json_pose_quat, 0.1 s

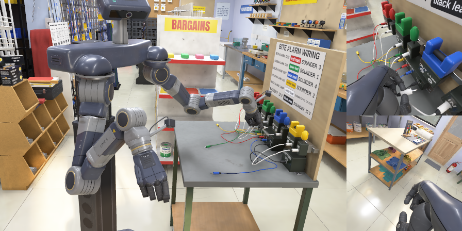R 423 -343 184, 19 18 -97, 70 -71 0, 8, tips 17 30 106, 18 63 108, 7 44 74, -10 40 66, -21 39 60. L 558 490 130, 53 2 -85, 35 -92 20, 1, tips 17 -35 106, 19 -56 108, 6 -45 63, -10 -43 56, -22 -42 51. Base. Camera 722 -942 661, -40 85 -33, 90 44 5
{"right": {"position": [0.423, -0.343, 0.184], "rotation": [0.049, -0.917, -0.377, -0.121], "gripper": 0.008, "thumb": [0.017, 0.030, 0.106], "index": [0.018, 0.063, 0.108], "middle": [0.007, 0.044, 0.074], "ring": [-0.010, 0.040, 0.066], "little": [-0.021, 0.039, 0.060]}, "left": {"position": [0.558, 0.490, 0.130], "rotation": [0.048, 0.942, 0.197, 0.269], "gripper": 0.001, "thumb": [0.017, -0.035, 0.106], "index": [0.019, -0.056, 0.108], "middle": [0.006, -0.045, 0.063], "ring": [-0.010, -0.043, 0.056], "little": [-0.022, -0.042, 0.051]}, "base": [0.000, 0.000, 0.000]}

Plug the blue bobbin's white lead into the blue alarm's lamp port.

{"right": {"thumb": [0.017, 0.031, 0.106], "middle": [0.007, 0.043, 0.073], "little": [-0.021, 0.039, 0.059]}, "left": {"position": [0.574, 0.497, 0.123], "rotation": [0.036, 0.928, 0.251, 0.273], "gripper": 0.000, "thumb": [0.020, -0.046, 0.100], "index": [0.021, -0.046, 0.102], "middle": [0.006, -0.045, 0.064], "ring": [-0.010, -0.043, 0.055]}}
